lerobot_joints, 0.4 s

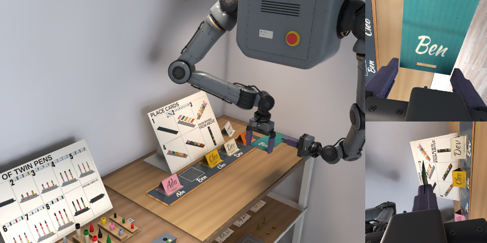R joints 9 7 -40 40 -68 35 53, 246 73 184, 0 100 0, 0 0 -100, 0. L joints -25 35 -60 120 26 -78 40, 94 118 195, 0 0 -100, 0 -100 0, 94. Torso joints 786. Base. Camera -1274 -601 1004, 70 58 -42, 65 -76 1
{"right_j1.pos": 8.9, "right_j2.pos": 7.4, "right_j3.pos": -40.2, "right_j4.pos": 39.9, "right_j5.pos": -67.5, "right_j6.pos": 35.0, "right_j7.pos": 53.3, "right_grip.pos": 0, "left_j1.pos": -24.6, "left_j2.pos": 35.1, "left_j3.pos": -59.9, "left_j4.pos": 120.4, "left_j5.pos": 25.5, "left_j6.pos": -77.6, "left_j7.pos": 40.4, "left_grip.pos": 100, "t1.pos": 785.7, "forward.pos": 0.0, "left.pos": 0.0, "turn_left.pos": 0.0}

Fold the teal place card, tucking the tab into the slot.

{"right_j1.pos": 9.9, "right_j2.pos": 7.3, "right_j3.pos": -40.3, "right_j4.pos": 39.4, "right_j5.pos": -67.7, "right_j6.pos": 35.2, "right_j7.pos": 53.8, "right_grip.pos": 0, "left_j1.pos": -24.6, "left_j2.pos": 35.1, "left_j3.pos": -59.8, "left_j4.pos": 120.4, "left_j5.pos": 25.5, "left_j6.pos": -77.6, "left_j7.pos": 40.4, "left_grip.pos": 90, "t1.pos": 785.7, "forward.pos": -0.1, "left.pos": 0.0, "turn_left.pos": 0.0}
